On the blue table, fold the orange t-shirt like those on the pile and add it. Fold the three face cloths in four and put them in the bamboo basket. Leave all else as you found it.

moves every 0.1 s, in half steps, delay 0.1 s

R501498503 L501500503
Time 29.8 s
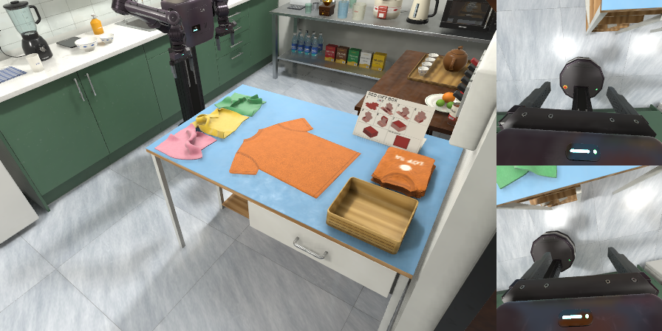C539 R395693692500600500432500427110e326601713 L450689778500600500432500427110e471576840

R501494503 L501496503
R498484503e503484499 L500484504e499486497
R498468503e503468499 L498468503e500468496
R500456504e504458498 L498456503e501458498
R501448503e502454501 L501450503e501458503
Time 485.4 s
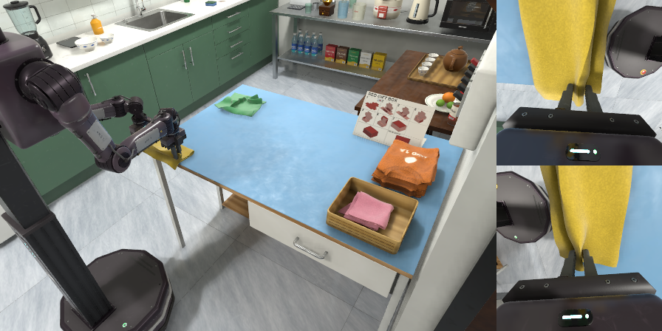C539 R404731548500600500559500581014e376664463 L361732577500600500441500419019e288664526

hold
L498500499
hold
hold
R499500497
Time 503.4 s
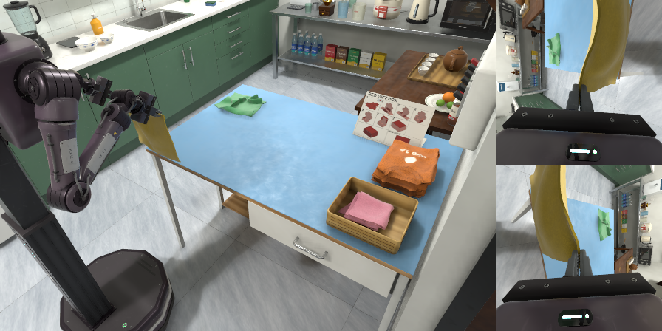C539 R399666536524567570541428556003e360661417 L354666569559567545459572444003e251662499

hold
hold
hold
hold
hold
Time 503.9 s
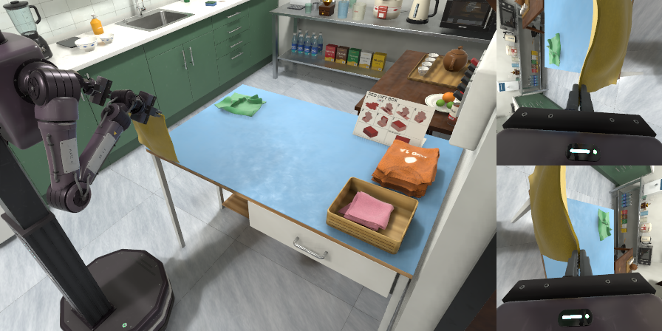C539 R399666536524567570541428556003e360661417 L354666569559567545459572444003e251662499

hold
hold
hold
hold
hold
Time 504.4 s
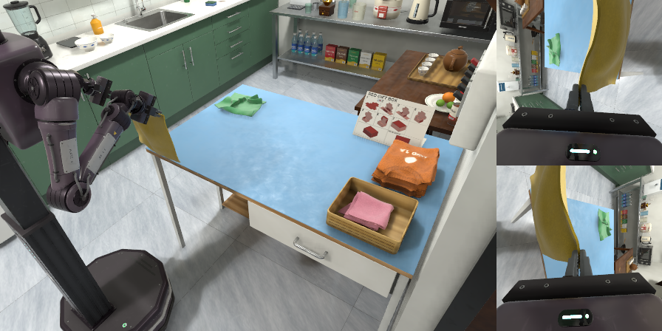C539 R399666536524567570541428556003e360661417 L354666569559567545459572444003e251662499

hold
hold
hold
hold
hold
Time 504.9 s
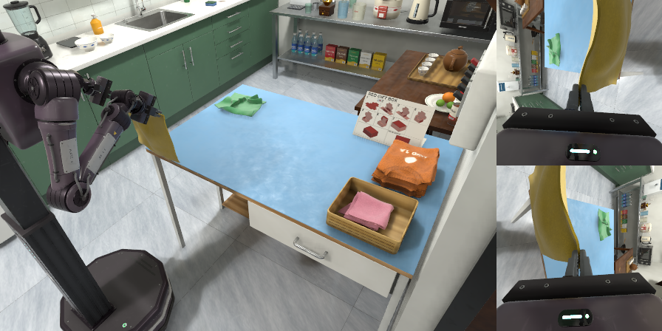C539 R399666536524567570541428556003e360661417 L354666569559567545459572444003e251662499

hold
L498498499e495498511
Le484496526
R498500499497500501500 Le482496533
R497500498 L498500496e484496530
R491502492496500502500 L491502488495500504500e494498506
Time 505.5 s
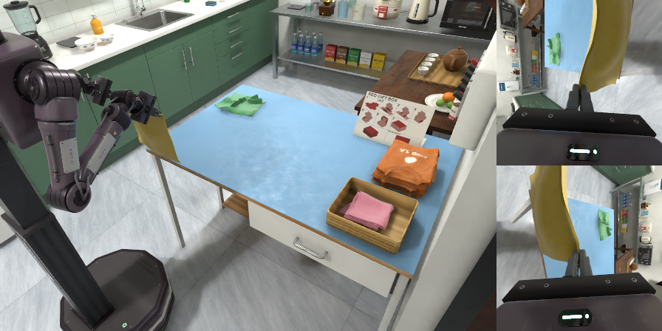C539 R399666536524568569541428556003e360661418 L354666569558567545459572444003e246661506

R483506482492500505500 L484506481491500506500e508500476
R477514476488500509500 L480516476488500509500e529504445
R477524476484500511500 L479526477484500511500
R483538485483500513500 L483536485483500513500
R490548496483500513500 L490546496483498513500
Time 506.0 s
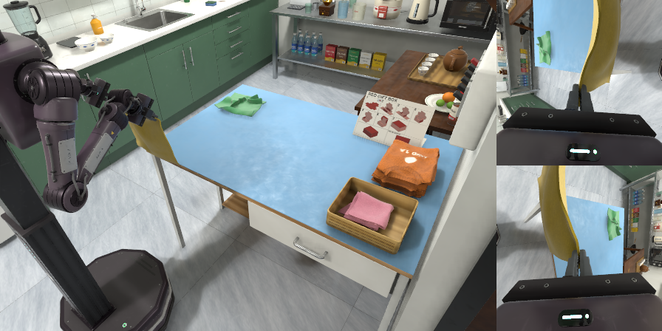C539 R395669532520575563545436562003e357661418 L350669565554575539455564438003e252661495

R498544511486500510500 L499546509486500510500
R509536520491500506500 L509536520491500506500
R520530529493500503500 L522530530492500505500
R531524538493500503500 L530524539495500504500
R531522541495500504500 L531522541496500502500
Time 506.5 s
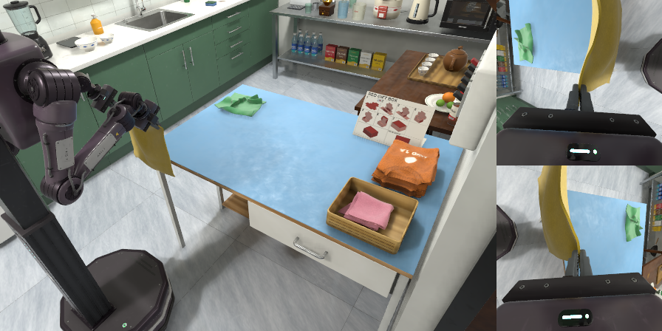C539 R397681537514583554550447569003e350664434 L353681570547583529450552431003e272664491

R527524540496500502500 L527524540496500502500
R526524537497500501500 L525524536496500502500
R528522534497500501500 L526522535498500503500
R527522533498500503500 L525522536498498503500
R526524535498500503500 L525524536
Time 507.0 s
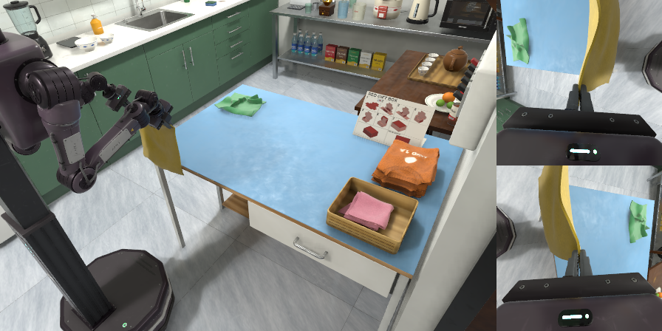C539 R406688548511586551551451571003e354665448 L361688581545586526448548429003e282666500

R525526536496500502500 L525526536497500501500
R525524536 L525526536497500501500
R528524534 L526524535
R527526533 L526524535
R524526534 L526526535
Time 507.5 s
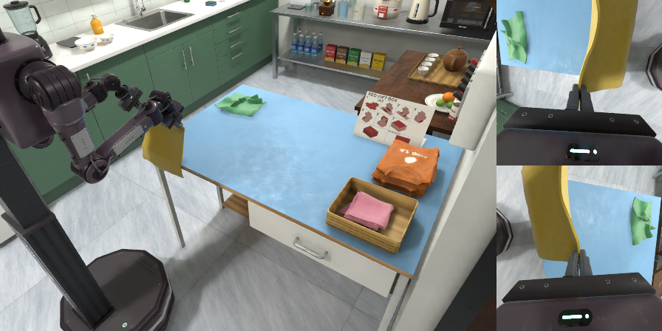C539 R413696559510587549552454572003e361665457 L368696591544587525448547428003e288665510

R524526534 L524526534500500500500
R524528534 L524528534
R524528534 L524528534
R525530532 L522530533
R523530531e523490531 L521530531
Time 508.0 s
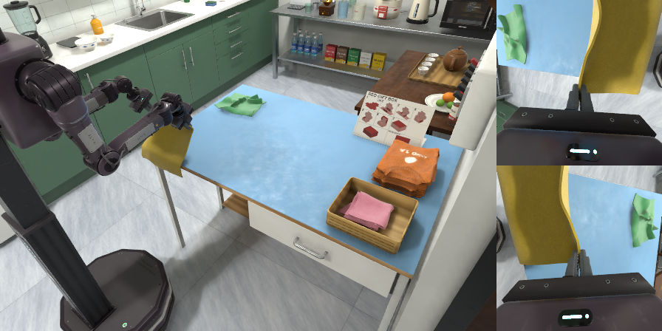C539 R420704569510587549552454572003e369664465 L376704601544587524448546428003e293664520

R522532530503500499500e522490530 L522532530503500499500
R522532530504500498500e524490526 L522532530504500498500
R523534528503500495500e526488526 L520534529504500498500
R520534529e528486527 L520534529504500498500
R516530524504500498500 L518530525504500498500
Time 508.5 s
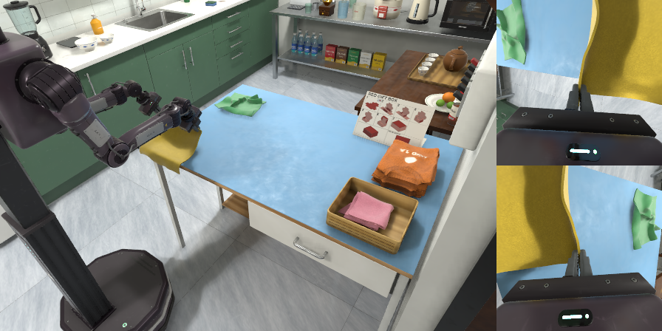C539 R427714577511585551551451571003e375661472 L382714610545585526449549429003e297661529

R515524518 L515526518
R510518511 L510518511501500498500
R505512508501500498500 L505510508
R502506501 L501504503501500498500
hold
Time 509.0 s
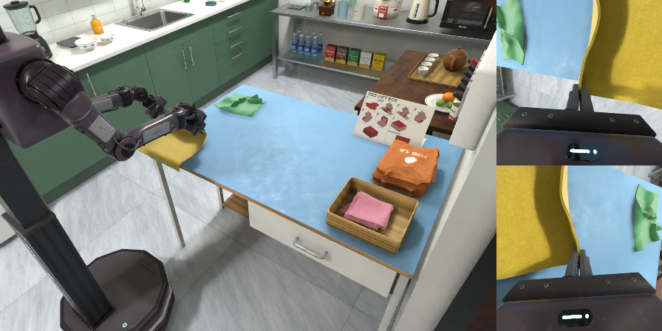C539 R430720582512584552550449570003e378659475 L385720615546584528449550430003e299659533

hold
R498498499
hold
hold
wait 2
R502498501 L502500501
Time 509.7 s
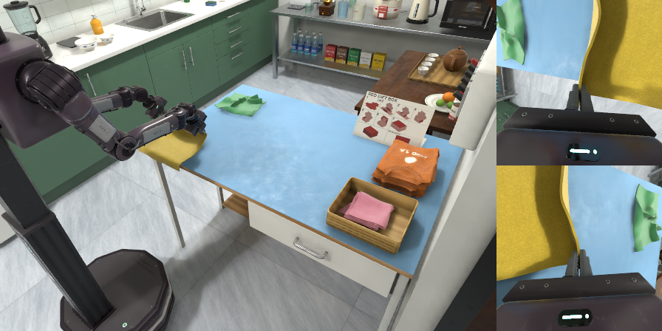C539 R430720582512584552550449570003e378659475 L385720615546584528449551430003e299659533

R504498505502502501500 L504500505
R506498506 L504500505502500501500
R504500505 L504500505
R504498505 L504500505
R504498505 L503498507
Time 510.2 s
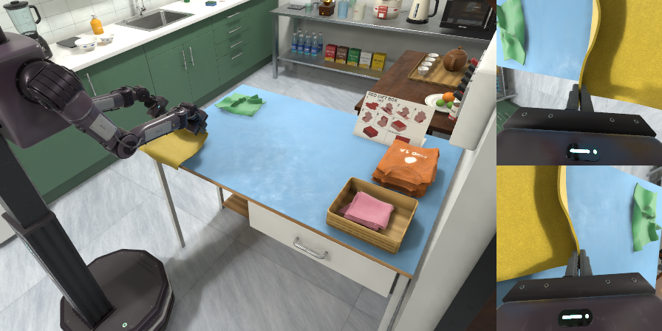C539 R432720584512584553551449569003e380658477 L387720616546584528449551431003e300658535

R504498505501500498500 L501498506501498498500
R502498504 L502500504
hold
R500498500
hold
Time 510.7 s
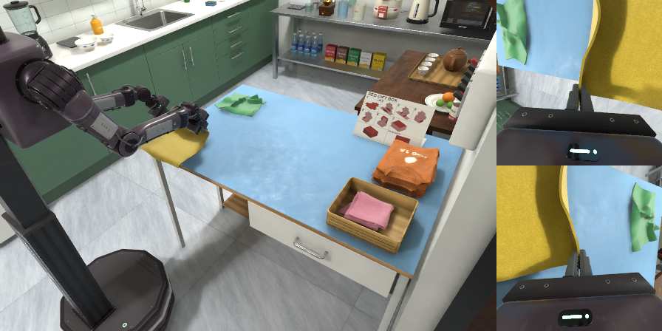C539 R433720585513584553550448569003e381657478 L388721618546584529450552430003e301657536

hold
hold
R496488495499500502500 L496486495499500502500e510496499
R494476491 L493476493496502502500
R491468485496500502500 L491468488495502504500
R487466480493500503500 L485464482495500504500
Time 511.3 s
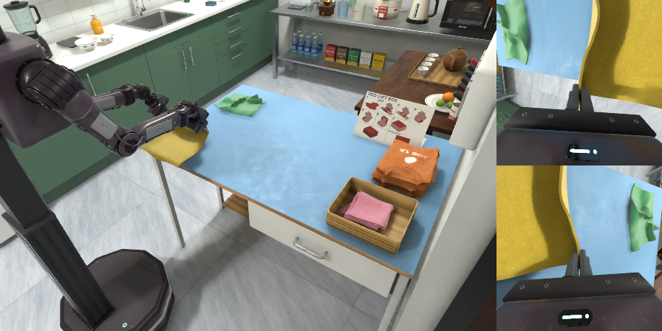C539 R432717584512584553551449569003e380658477 L387717617545585527449550430003e302658534

R481462474492500505500 L482460472495500504500
R476464466494500506500 L478464467492500505500
R474470463494500506500 L474470463492500505500
R471478459492500505500 L470478461492500505500
R470484458491500506500 L471484456492500505500
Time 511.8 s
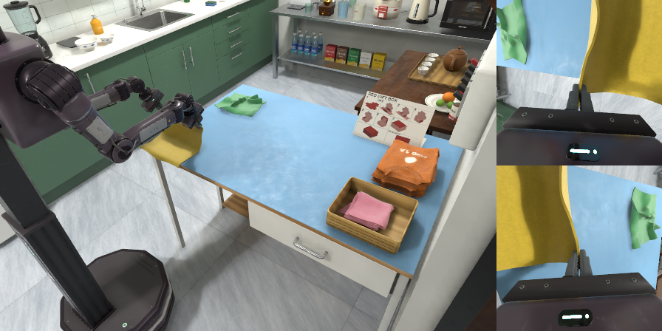C539 R427709577509587548553455572003e375661473 L382709610542588523447545428003e299660529

R468490457491500506500 L471488456491500506500
R468494457491500506500 L471494456491500506500
R471498456491500506500 L470500458491502506500
R471508459491500506500 L470510458491502506500
R471520459491500506500 L471518459491500506500
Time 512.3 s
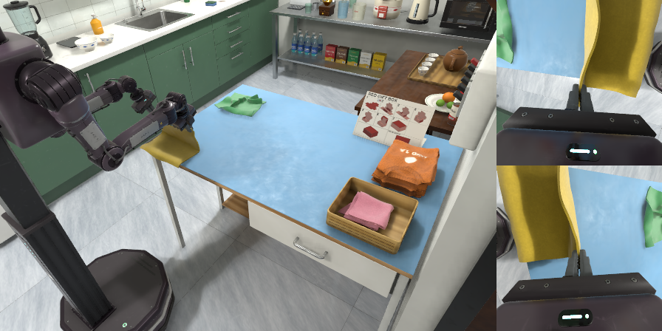C539 R419706566504591541555463575003e368663467 L374707599538591517445536425003e295663520

R470526461491500506500 L473526460491500506500
R472530462491500506500 L472530462491500506500
R474530463492498505500 L474530463491500506500
R475530464492498505500 L475530464492500505500
R476532466492500505500 L476532466495500504500
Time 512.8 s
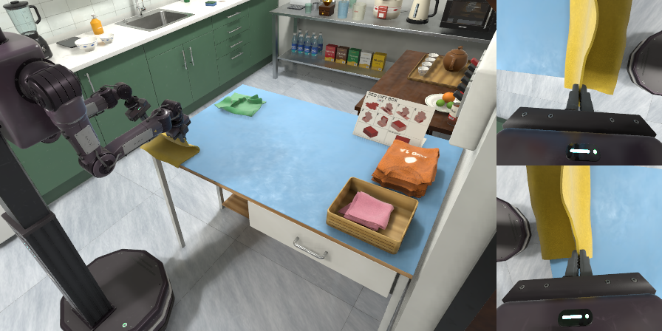C539 R411715554499594534556473578003e362665459 L366715587532594509443526422003e290665512

R476534466494500506500 L476534466495500504500
R480532471495500504500 L480530471495500504500
R485526479 L485524479495500504500
R489520484497500501500 L488520485
R493512489 L490514489497500501500
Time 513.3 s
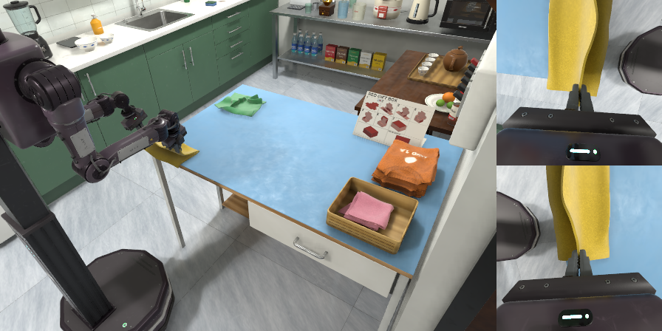C539 R406723547496595530557478579003e360666455 L361723580529596505442521421003e287666508

R495506492499500502500 L495506492
hold
R498498499
hold
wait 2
R496502495 L498502496
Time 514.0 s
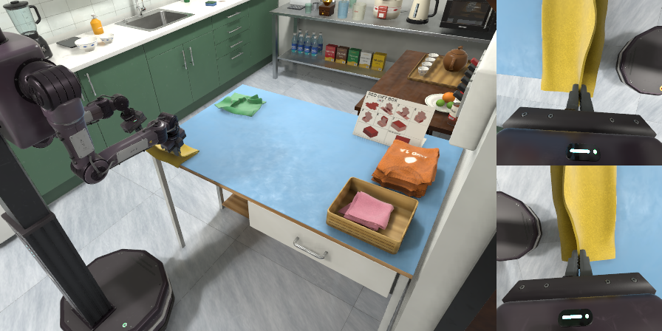C539 R405724546495596529557479579003e359665454 L360724579529596504442520421003e287666508

R495506492497500501500 L494506494
R495508490 L494510491499500502500
R494508491 L495508492
R494508491499500502500 L494508494
R494508491 L494508494
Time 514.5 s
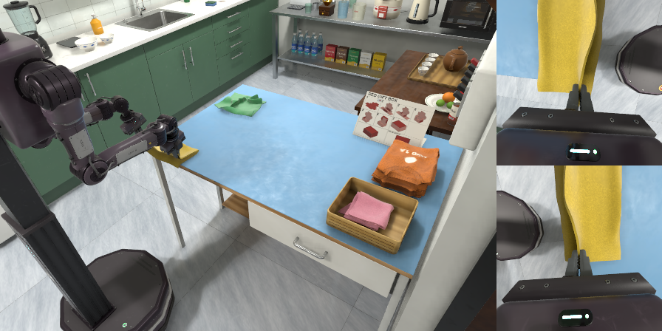C539 R404727544494596528558481579003e359666453 L359727578528596503442520421003e285666507

hold
R499500497500500500540 L499500497500500500540
R501498498500500500540 L498498499500500500540
R498498499500500500540 L498498499499500502540
R498498499498500499540 L498498499500500500540e508500498
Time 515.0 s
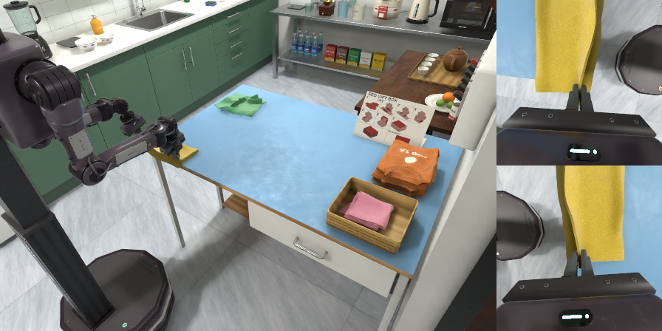C539 R403727544494596528558481579013e359666453 L359727577528596503442520421005e285666507

R498498499498500499540 L498498499500500500540
R499498497500500500535 L499500497500500500540
L501498498500500500529
R498500499
hold
